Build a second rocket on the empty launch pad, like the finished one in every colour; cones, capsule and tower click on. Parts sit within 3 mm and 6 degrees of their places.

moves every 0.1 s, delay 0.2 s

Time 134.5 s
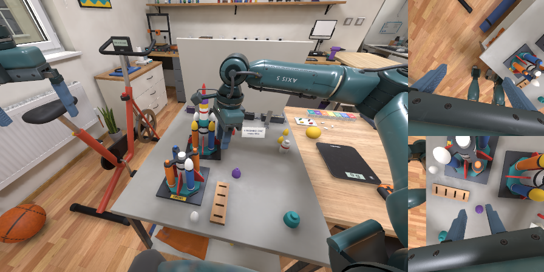C538 R518578346491600499486500599038e591528316 L412541321500600501595500530110e383507254

R546519530500519503508
R546519530500518503500
R546518530501518503500
R546518530501519503500
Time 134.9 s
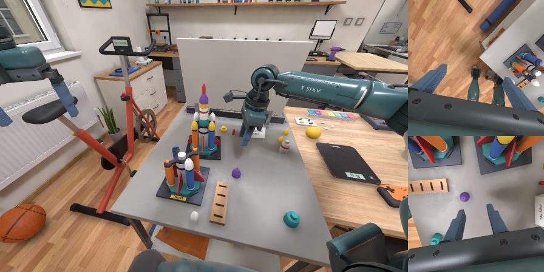C538 R539587359486599501514501599046e602534309 L412541320500600501595500530110e383507254

R546518531501519503500
R547519531501519503500
R547518531501518503500
R546518531502518502500e501504500
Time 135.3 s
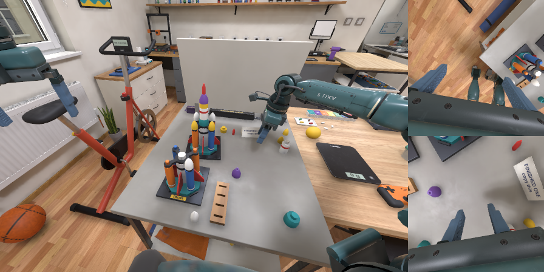C538 R560595373482598507542501591046e607538304 L412541320500600501595500530110e383507254

R546518532502519502500e497503503
R544517530502518502500
R541516528503516502500
R533513523503513501500
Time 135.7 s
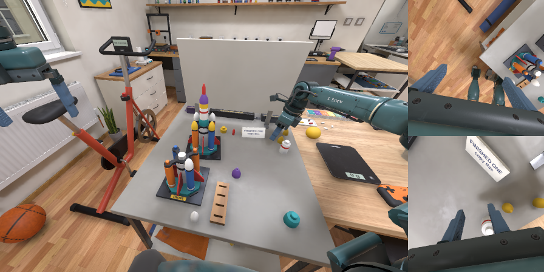C538 R578602385481597513563502577046e607539305 L412541320500600501595500530110e383507254

R523509517502510501500
R511504509
R502501503
hold
